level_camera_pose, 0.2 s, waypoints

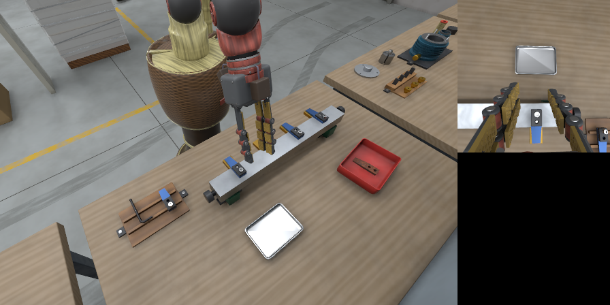R 56 395 308, 17 92 -36, -78 -9 -62, 44. Base. Camera 1501, -2 80 60, 100 3 0
R514599327517592464422491438044 B500500500

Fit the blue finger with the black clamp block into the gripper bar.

R498601324512594467421489439044
